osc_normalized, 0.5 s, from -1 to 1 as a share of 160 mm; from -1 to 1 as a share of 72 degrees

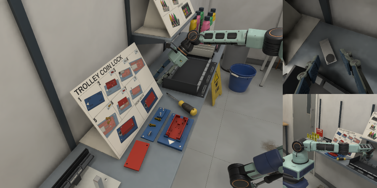R 615 -445 26, 63 23 -74, 35 -94 1, 55. Camera 585 472 615, 11 -78 -61, -99 -12 -3

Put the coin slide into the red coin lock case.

[0.000, 0.000, 0.000, 0.000, 0.000, 0.000, 0.88]
